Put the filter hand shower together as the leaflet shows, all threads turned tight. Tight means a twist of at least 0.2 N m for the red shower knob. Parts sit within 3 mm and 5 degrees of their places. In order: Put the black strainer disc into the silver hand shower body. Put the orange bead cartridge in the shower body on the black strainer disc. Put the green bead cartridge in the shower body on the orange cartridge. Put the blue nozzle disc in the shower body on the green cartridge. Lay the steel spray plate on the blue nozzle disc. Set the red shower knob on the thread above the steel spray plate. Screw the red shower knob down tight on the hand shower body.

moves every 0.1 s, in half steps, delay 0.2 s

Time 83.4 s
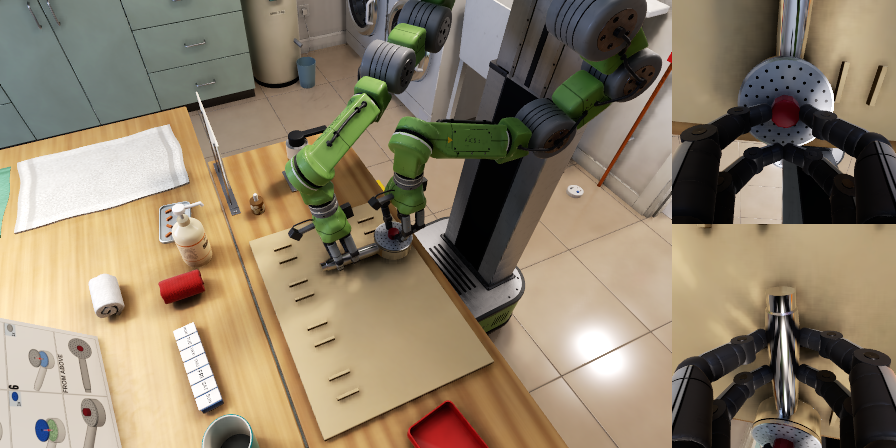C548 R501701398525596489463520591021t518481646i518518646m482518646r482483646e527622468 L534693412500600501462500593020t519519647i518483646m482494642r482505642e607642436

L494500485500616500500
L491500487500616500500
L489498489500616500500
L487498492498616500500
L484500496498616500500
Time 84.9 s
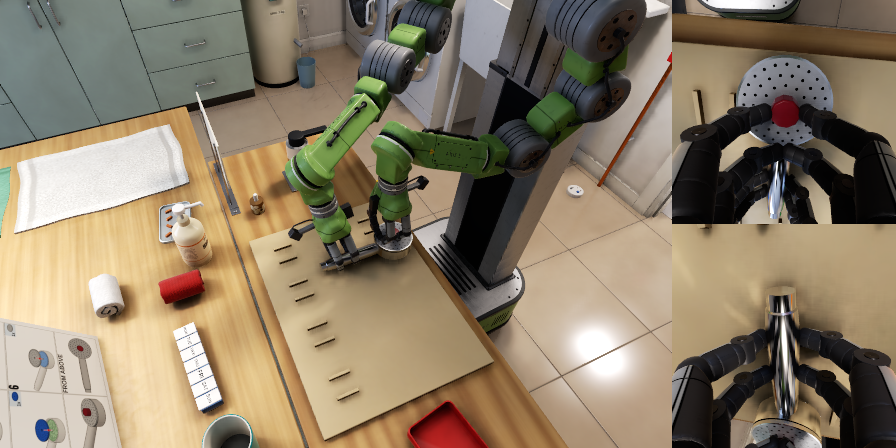C548 R501701398525596489463520591021t518481646i518518646m482518646r482483646e527622468 L526693409500600500536500407020t519518647i518483646m482494642r482505642e596651433

L506500519500616500500e507502505
L510500517500616500500e511502505
L514500516500616500500e511502505
L517500512500616500500e515500506
L517500508500616500500e516500504
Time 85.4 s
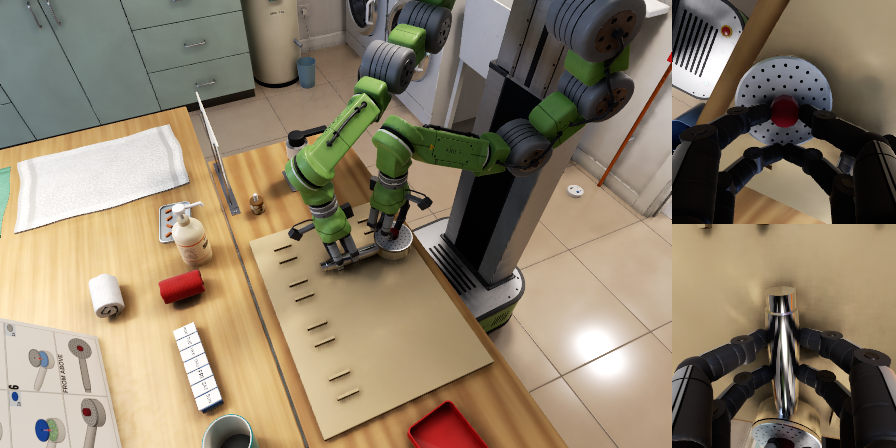C548 R501701398525596489463520591021t518481646i518518646m482518646r482483646e527623468 L527693413500600500436500423020t519518647i518482646m482494642r482505642e598652434

L518500504500616500500e514502504
L520500500500616500500
L518500498500616500500
L517500494498616500500
L513500493498590500500
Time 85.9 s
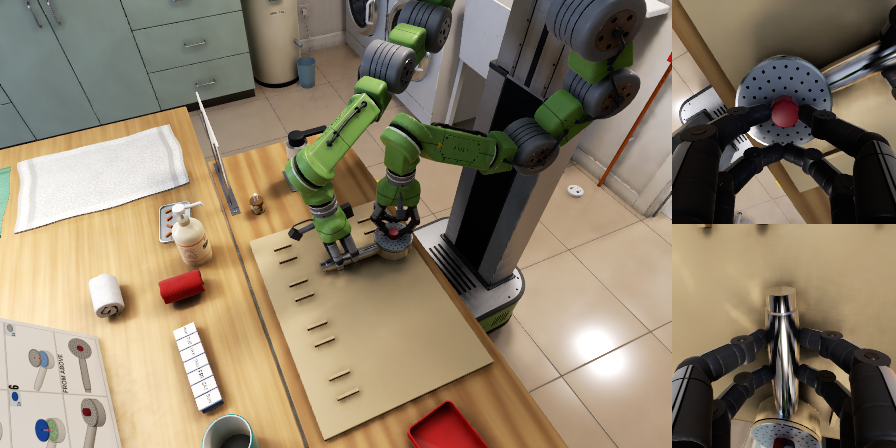C548 R501701398525596489463520591021t518481646i518518646m482518646r482483646e527622468 L531693414500600501401500517020t519518647i518482646m482494642r482505642e602652435

L506498497500546500500
Li501523490
hold
hold
Lt500492497i500512496m500504498r500496498
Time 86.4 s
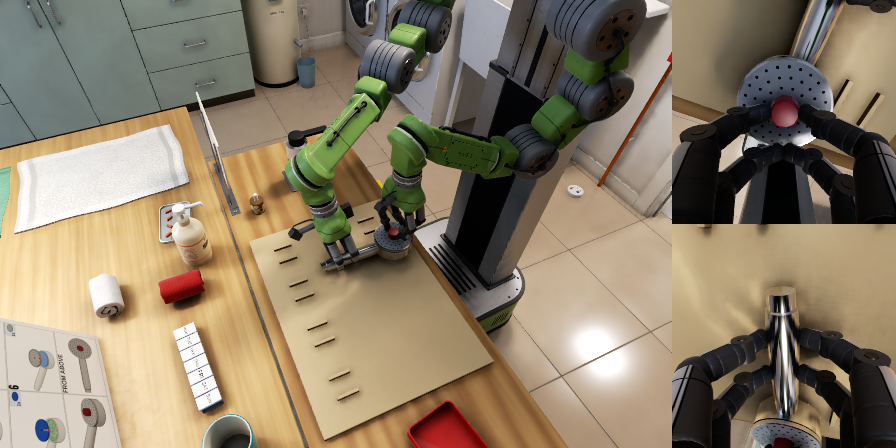C548 R501701398525596489463520591021t518481646i518518646m482518646r482483646e527622468 L534693413500600500430499572020t519518647i518482646m482494642r482505642e603656435

Lt500499500i500501500m500501500r500499500
Lt500501500i500499500m500499500r500501500
Lt500501500i500499500m500498500r500502500
Lt500502500i500498500m500498500r500502500
Lt500502500i500498500m500497500r500503500
Lt500505499i500494500m500490502r500511502
Lt500503499i500496500m500488503r500513503
Li500498500m500489503r500512503
Rt501523489i499467481m499468483r499531484 Lm500493502
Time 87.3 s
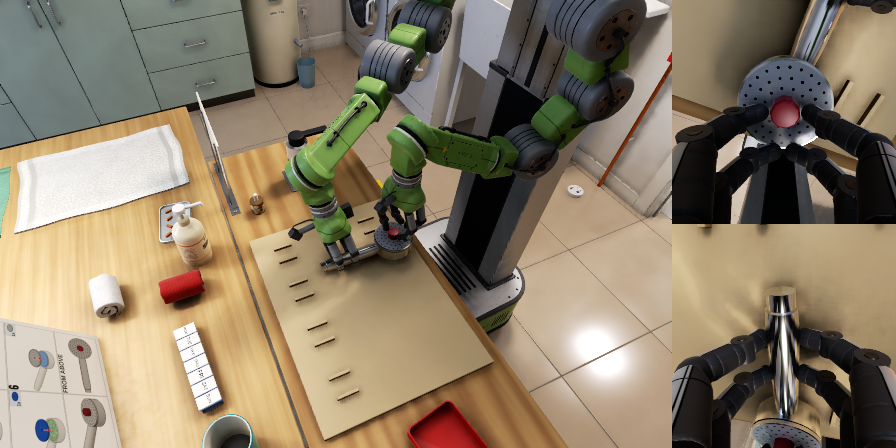C548 R501701398525596489463520591021t518481646i518518646m482518646r482483646e527622468 L534693413500600500430500571029t519523647i518478647m482489643r482511643e603656435

Lm500496501r500504501
L500500502m500497501
L495500506500476500500
L491498509500430500500
L487498511500396500500r500501500
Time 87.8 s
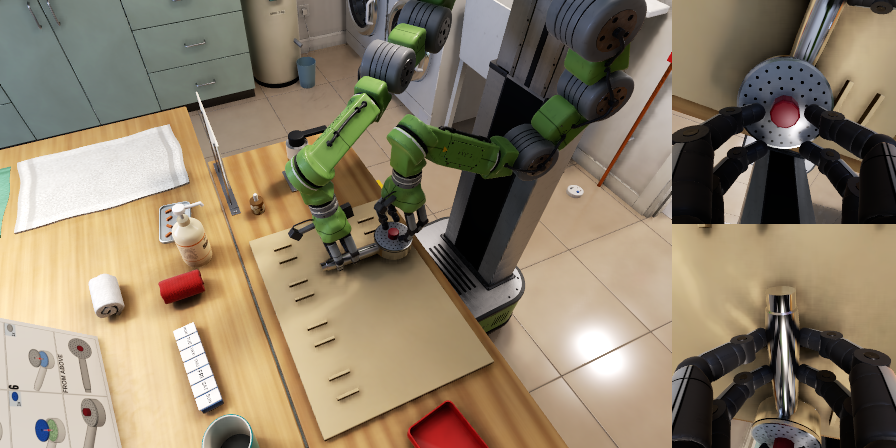C548 R501701398525596489463520591021t519481646i518518646m482518646r482483646e527622468 L534693413500600500430500571033t519524646i518476647m482477646r482523646e603656435

L485498508500386500500
L483500504500386500500
L484498500500384500500
L484498498500384500500
L487498494500384502500
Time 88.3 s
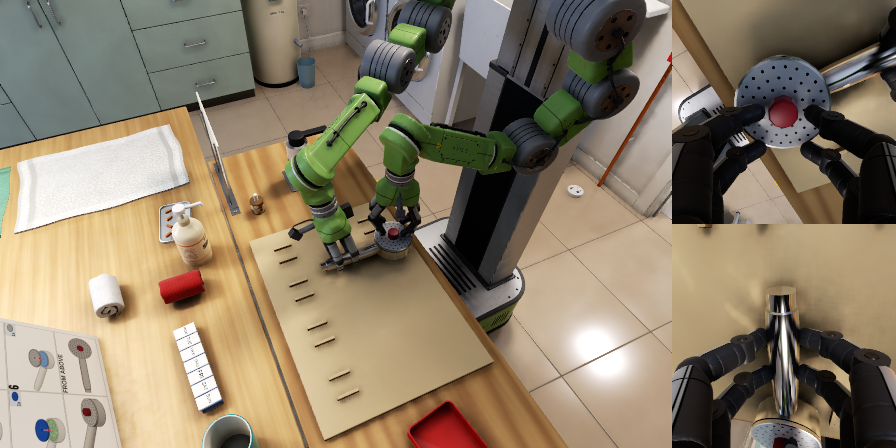C548 R501701398525596489463520591021t519481646i518518646m482518646r482483646e527622468 L530693414500600500400500495033t519524646i518476647m482476647r482524646e601651435

L489498491498384502500
L491498487500384500500
L494498485500384500500
L498500484500384500500
L502498484500384500500
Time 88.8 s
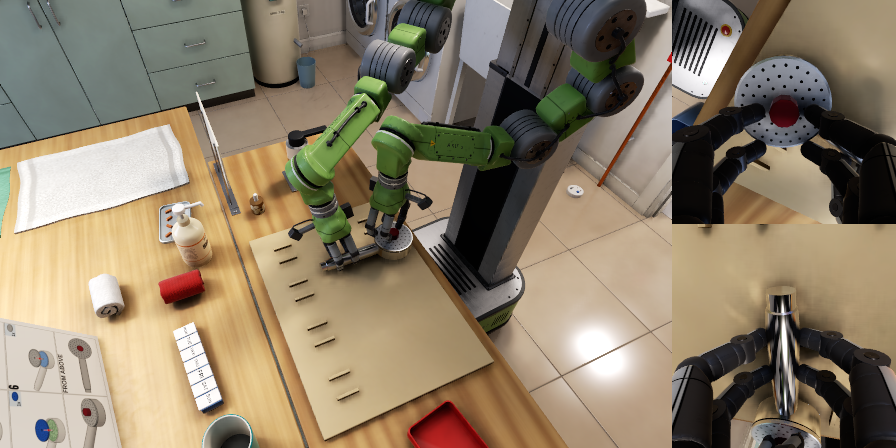C548 R501701398525596489463520591021t519481646i518518646m482518646r482483646e527622468 L526693412500600500455500410033t519524646i518476647m482476647r482524646e599646434

L506498485500384500500
L508498487500386500500
L511500489500386500500e506492501
L515498492500384500500e508496501
L517498494498384500500e512500503
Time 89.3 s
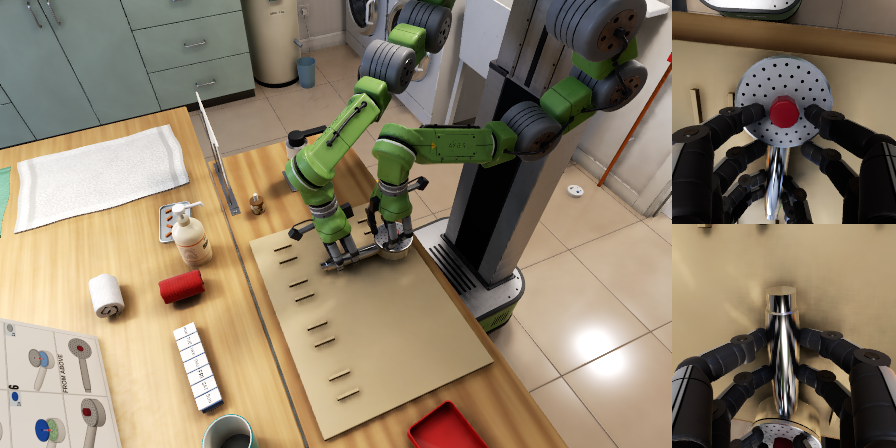C548 R501701398525596489463520591021t519481646i518518646m482518646r482483646e527622468 L526693407500600501556500417033t519524646i518476647m482476647r482524646e598640433

L519498496498384500500e512502503
L520500500500384500500e514504504
L518498504500384500500e513502506
L517500508500384500500e513504506
L515498512500384500500e513502506
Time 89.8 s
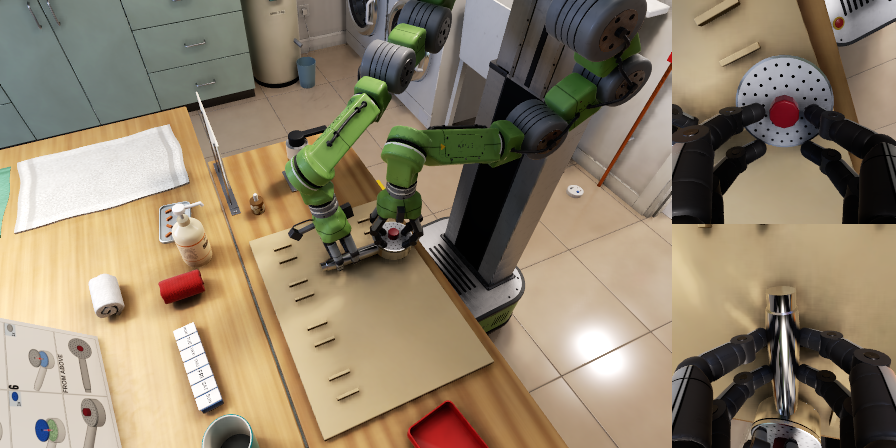C548 R501701398525596489463520591021t519481646i518518646m482518646r482483646e527622468 L531693406500600500600500507033t519524646i518476647m482476647r482524646e602640434

L514500516500384500500e513500506
L510498517500384500500e511502505
L508500519500384500500e510502503
L504498519500384500500e506502503
L500498520500384500500e502500502
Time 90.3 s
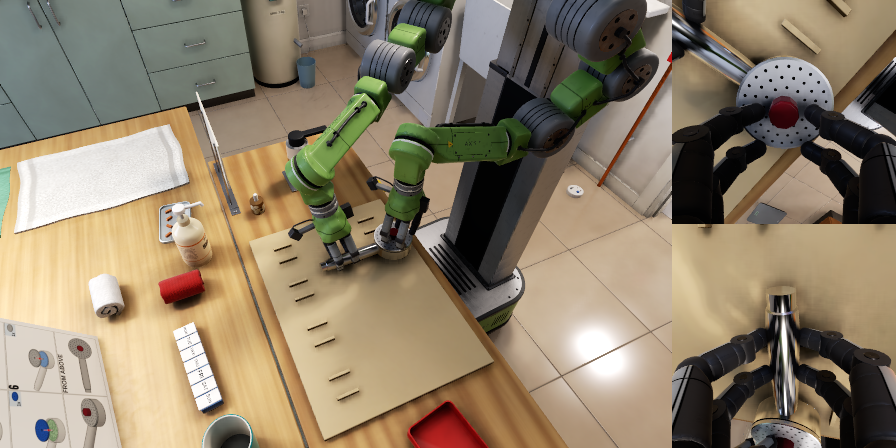C548 R501701398525596489463520591021t519481646i518518646m482518646r482483646e527622468 L534693408500600500543500590033t519524646i518476647m482476647r482524646e606640436

L498498520500384500500e500498500
L494498517500384500500e498496500
L492498513500410500500e494500499
L495498507500454500500e496504500
hold
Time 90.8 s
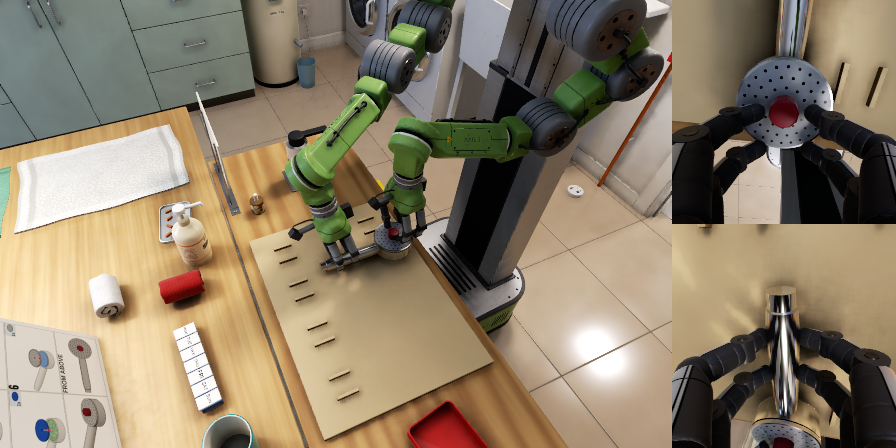C548 R501701398525596489463520591021t519481646i518518646m482518646r482483646e527622467 L534693413500600500443500582033t519524646i518476647m482476647r482524646e607640436

hold
hold
L502500502500500500500t500495500i500506499m500505500r500495500
Lt500490500r500491500
Lt500496500i500506500m500505500r500496500
Lt500495500i500499500m500505500r500496500
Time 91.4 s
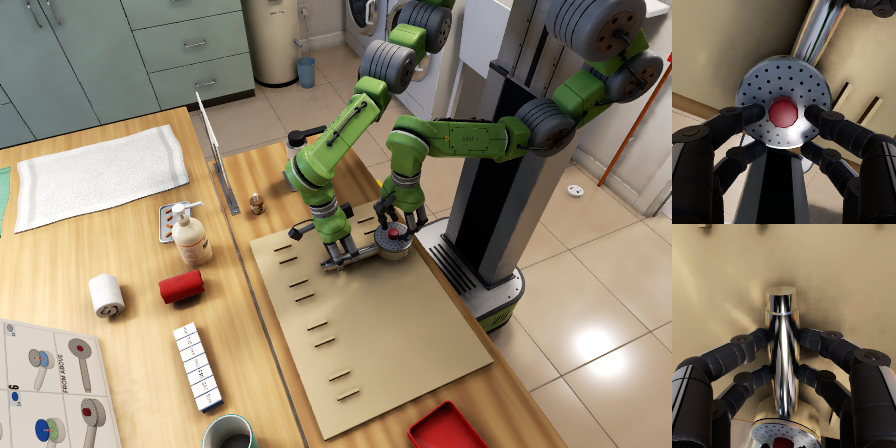C548 R501701398525596490463520591021t519481646i518518646m482518646r482483646e527622468 L533693413500600500428500569031t519523646i518477647m482477647r482523646e606641436

Lt500499500i500501500m500502500r500499500
Lt500493498i500509497m500507498r500492498
Lt500488495i500518493m500514494r500485494
Lt500484493i500523490m500519491r500480491
L504498498500524500500i500522491m500514493r500486493
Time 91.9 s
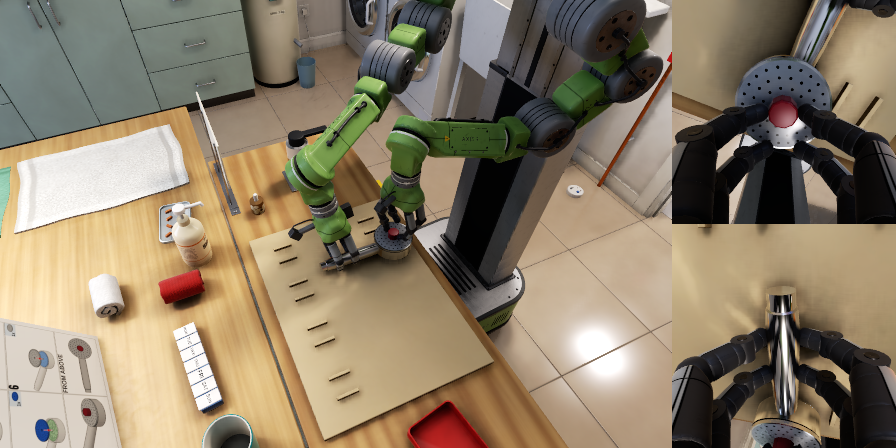C548 R501701398525596489463520591021t519481646i518518646m482518646r482483646e527622468 L533693413500600500427500569023t519518647i518480647m482484646r482516646e606641436

L509498493500570500500t500484494i500522491m500510496r500491496
L509498489498604500500
L508498487498614502500t499484494
L504498484500616500500
L500498484500616500500
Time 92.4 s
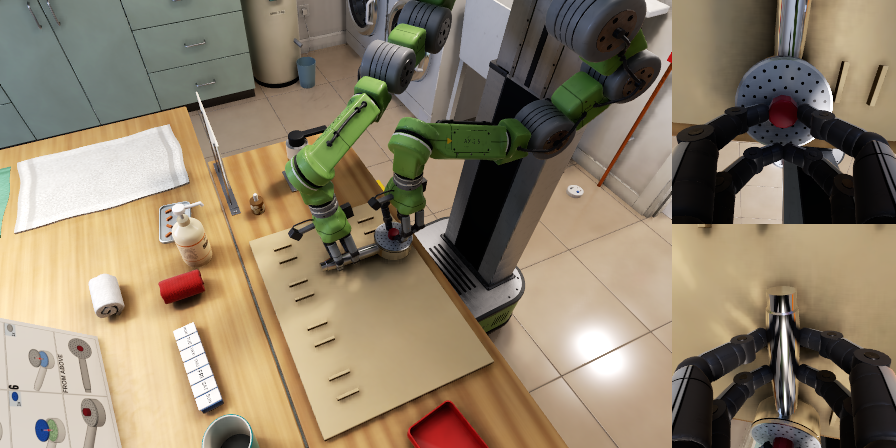C548 R501701398525596489463520591021t519481646i518518646m482518646r482483646e527623468 L534693412500600500463500593020t519517646i518481646m482494642r482505642e607642436

L496498483498616500500
L493498487498616500500
L491498489500616500500
L487498490500616500500
L485498492498616500500
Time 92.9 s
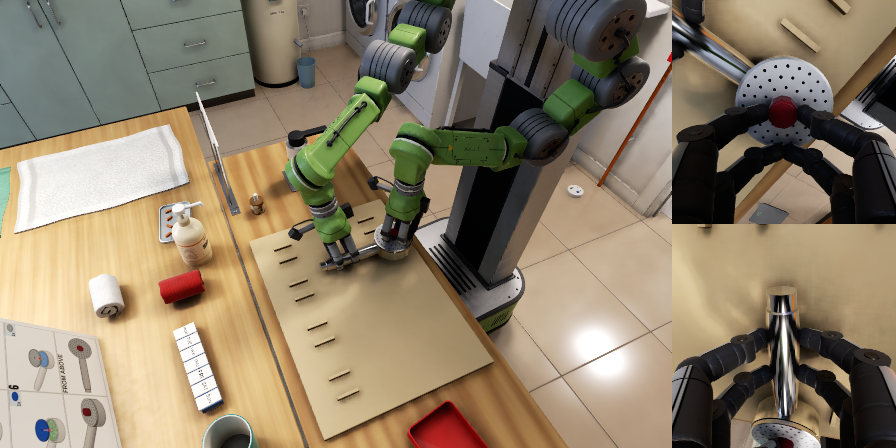C548 R501701398525596489463520591021t519481646i518518646m482518646r482483646e527622468 L534693407500600500562500578020t518517647i518481646m482494642r482506642e604647435

L484498498498616500500
L484498502500616500500
L483498504500616500500
L485498508498616500500
L486498513498616500500
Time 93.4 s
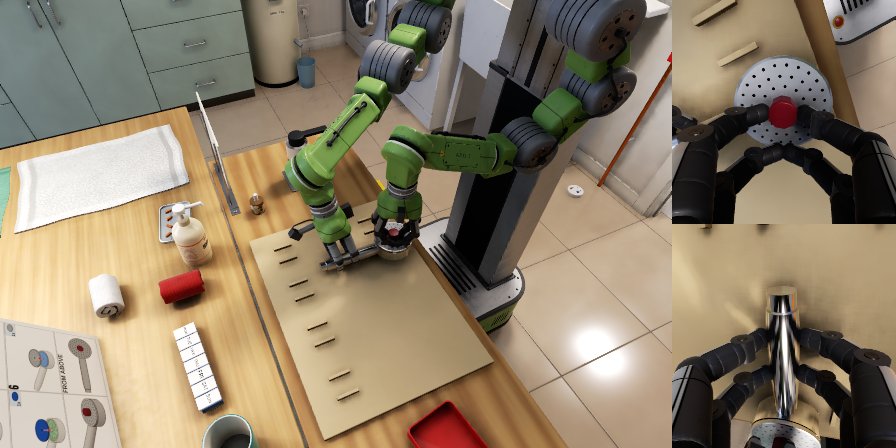C548 R501701398525596489463520591021t519481646i518518646m482518646r482483646e527622468 L530693405500600500599500485020t518517647i518481646m482494642r482506642e599651433

L488498515500616500500e488504499
L490498517500616500500e492496499
Re498506500 L494498517500616500500e496498502
L498498520500616500500e500500502
L502500520500616500500e504500502
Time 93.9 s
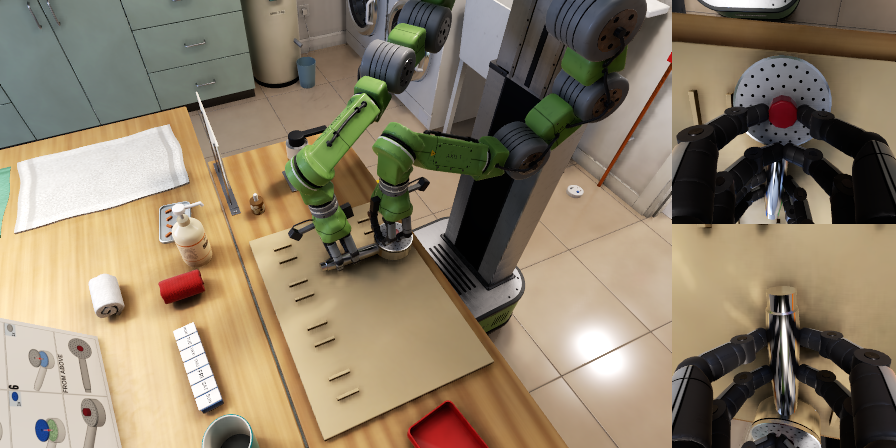C548 R501701398525596489463520591021t519481646i518518646m482518646r482483646e527622468 L526693408500600500536500407020t518517647i518481646m482494642r482506642e596652433

L506500519500616500500e506500505
L510498517500616500500e509500505
L512498516500616500500e509500505
L515498514498616500500e511502505
L517500510498616500500e513500506
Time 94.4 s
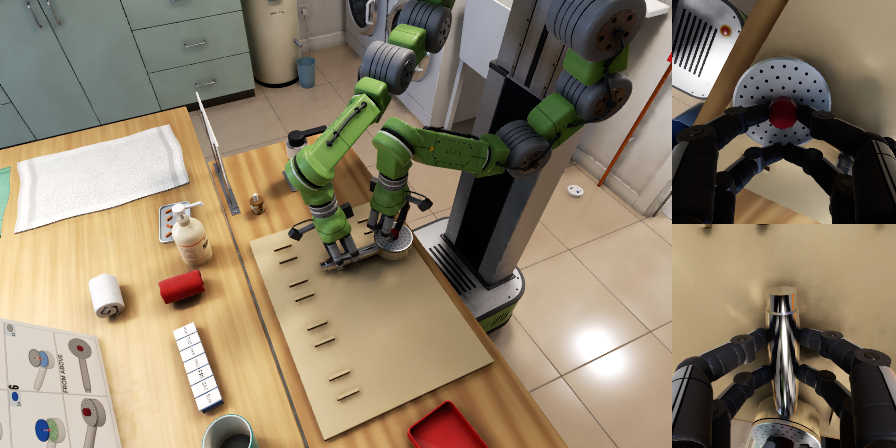C548 R501701398525596489463520591021t519481646i518518646m482518646r482483646e527623468 L527693412500600500437500422020t518517647i518481646m482494642r482506642e598652434

L517500506500616500500i499522492e514500504
L520498504500616500500i499523492
L518498500500616500500i499523492
L517500496498616500500i499523491
R500498502 L513500495498592500500i498523491
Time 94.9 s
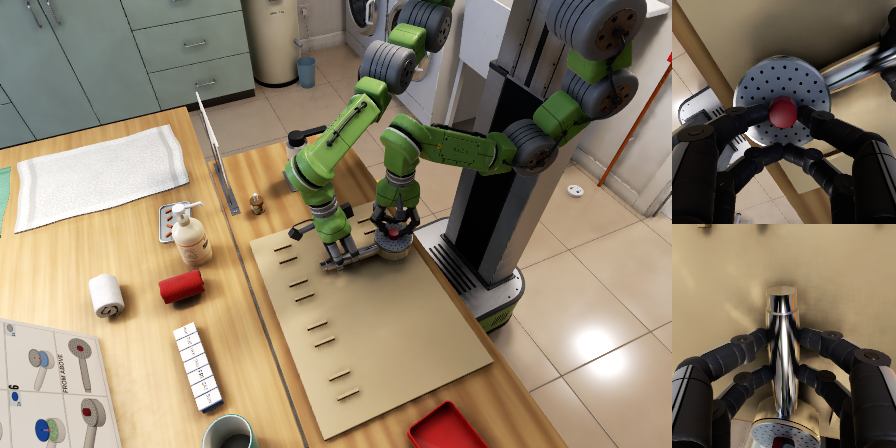C548 R501701398525596490463520591021t519481646i518518646m482518646r482483646e527623468 L531693414499600500401499516020t518517647i518481646m482494642r482506642e602653435

L506500499500546500500i498523491
L502500500i498523491
Li498523491
Rt499522490m501468483r501531484 Li498523491
Lt500492497i499512496m500505498r500495498
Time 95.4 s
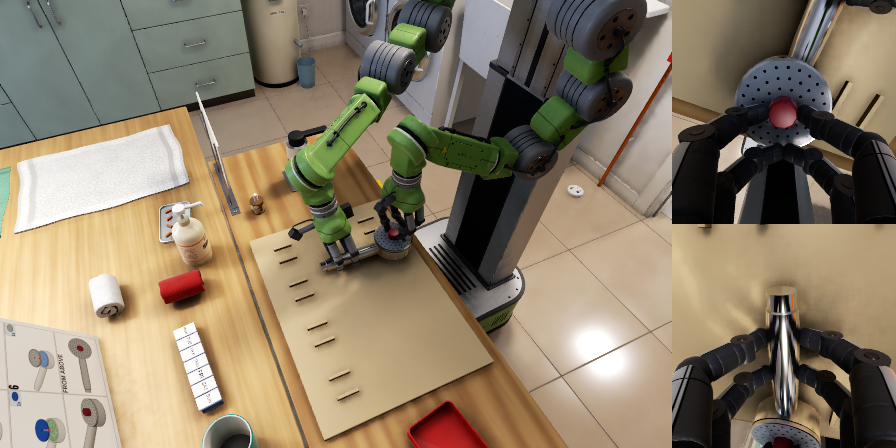C548 R501701398525596490463520591021t519481646i518518646m482518646r482483646e527623468 L533693413499600500430499571020t518517647i518481647m482494642r482506642e603657435

Lt500499500i500501500m500501500r500499500
Lt500501500i500499500m500499500r500501500
L502498502t500501500i500498500m500498500r500502500
Lt500502500i500498500m500498500r500502500
Lt500502500i500498500m500497500r500503500
Lt500506499i500495500m500489502r500511502
Lt500504500i500497500m500488503r500512503
Lt500503500i500499500m500489503r500511503
Lm500493502r500507502
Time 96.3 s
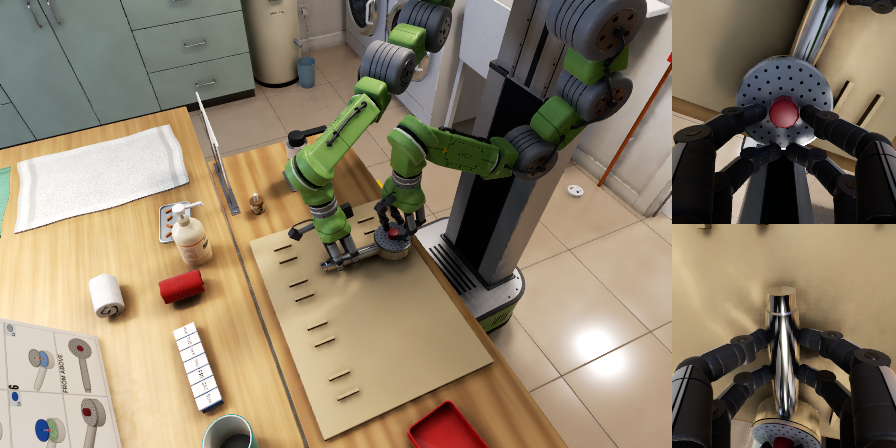C548 R501701398525596489463520591021t518481646i518518645m482518646r482483646e527623468 L533693413499600500430499571029t518521647i518477647m482489643r482511643e603657435

Lm500496501r500505501
L502498500
L500498502498476500500m500498500
L493498507500432500500
L487498511500398500500
